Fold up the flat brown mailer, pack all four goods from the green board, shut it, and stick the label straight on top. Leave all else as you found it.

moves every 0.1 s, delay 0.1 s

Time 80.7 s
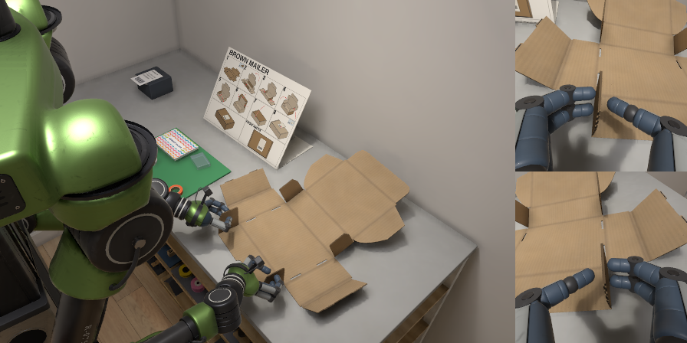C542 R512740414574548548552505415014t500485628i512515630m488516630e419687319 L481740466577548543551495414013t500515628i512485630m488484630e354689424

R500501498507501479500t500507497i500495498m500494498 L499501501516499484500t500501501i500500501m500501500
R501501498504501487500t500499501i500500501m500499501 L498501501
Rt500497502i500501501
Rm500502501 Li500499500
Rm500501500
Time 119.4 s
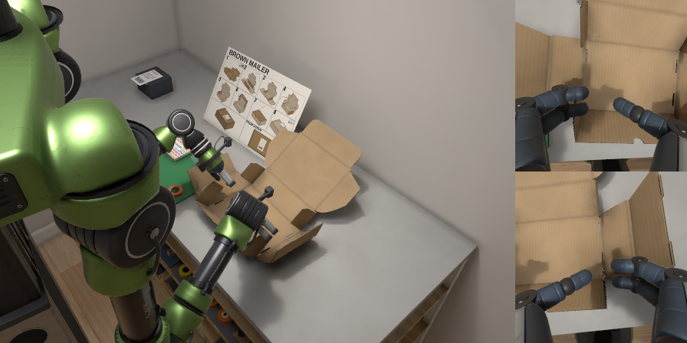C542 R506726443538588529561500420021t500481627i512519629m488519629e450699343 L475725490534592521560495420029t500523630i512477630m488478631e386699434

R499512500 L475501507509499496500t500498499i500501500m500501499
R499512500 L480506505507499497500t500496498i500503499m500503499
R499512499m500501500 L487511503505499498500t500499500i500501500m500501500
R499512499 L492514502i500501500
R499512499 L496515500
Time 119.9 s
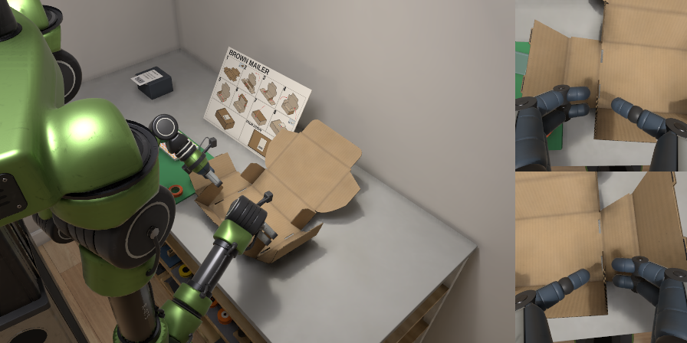C542 R506731444538588529561500420026t500478629i512521630m488521631e449699342 L468728493538588529560500420025t500521629i512479630m488479630e381697427

R499512500 L498515500
R499512500 L499515499
R499512499 L500515499
R500512499 L500515499
R500512499 L500515499
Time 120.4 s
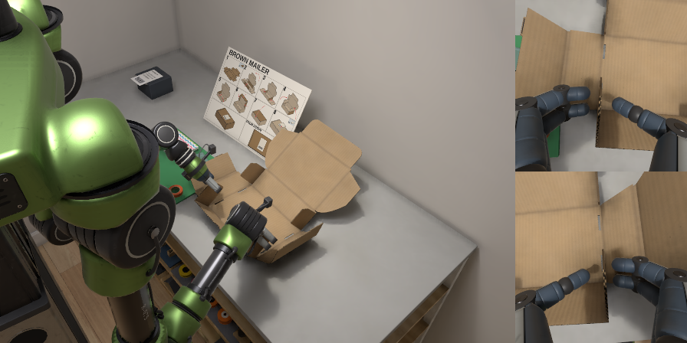C542 R506736444538588529561500420026t500478629i512521630m488521631e449699342 L468734493538588529561500420026t500522629i512479630m488479631e380697426

R500512499 L499515499
R499512499 L499514499
R499510499 L499512499
hold
hold
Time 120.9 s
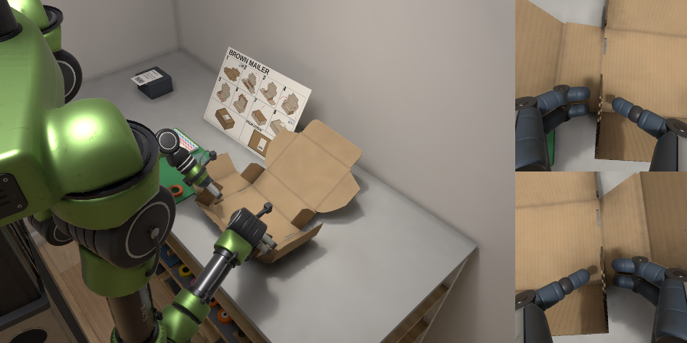C542 R506740443538588529561500420026t500478629i512521630m488521631e449699341 L468740493538588529561500420026t500522629i512479630m488479631e380697425

hold
hold
L499500500
hold
hold
R499498499
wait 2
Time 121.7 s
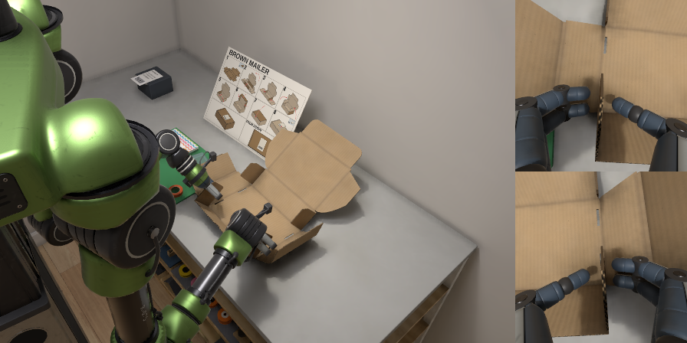C542 R506740443538588529561500420026t500478629i512521630m488521631e448699341 L468740493538588529561500420026t500522629i512479630m488479631e380697425

hold
Rt500504500i500496500m500496500 Lt500496500i500504500m500504500
Ri500495500m500495500 Lt500495500m500505500
Rt500505500i500495500m500495500 Lt500495500i500505500m500505500
Rt500505500i500495500m500495500 Lt500495500i500505500m500505500
Rt500504500i500495500m500495500 Lt500495500i500505500m500505500
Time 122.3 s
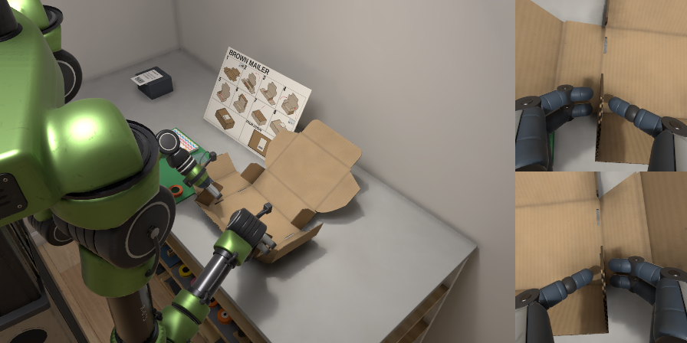C542 R506740443538588529561500420016t500483629i512516631m488516631e448699341 L468740493538588529561500420015t500516629i512484630m488484631e380697425

Rt500505500i500495500m500495500 Lt500495500i500505500m500505500
Rt500504500i500495500m500495500 Lt500495500i500505500m500505500
Rt500504500i500495500m500495500 Lt500495500i500505500m500505500
Rt500505500i500495500m500495500 Lt500495500i500505500m500505500
Ri500495500m500495500 Lt500495500i500505500m500505500
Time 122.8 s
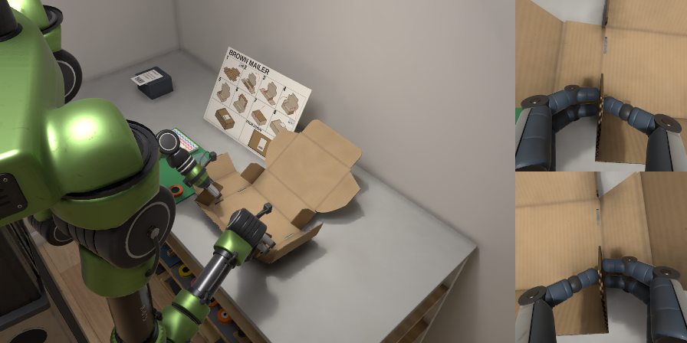C542 R506740443538588529561500420003t500489629i512509631m488509631e448699341 L468740493538588529561500420001t500509630i512491630m488491631e380697425

R500500500t500505500i500495500m500495500 L500500499499500501500t500499500i500500501m500501500
R501500501496500505500t500503498i500498498m500497498 L501500500496500505500t500493495i500505497m500505497
R503502503492500510500t500510492i500493494m500492494 L503502502492501510500t500486489i500510493m500511493
R505503505488500516500t500516486i500488491m500487490 L506503504488500516500t500482484i500514490m500515489
R507506507485500519500t500517486i500487491m500486490 L509505506485500519500t500484486m500514490
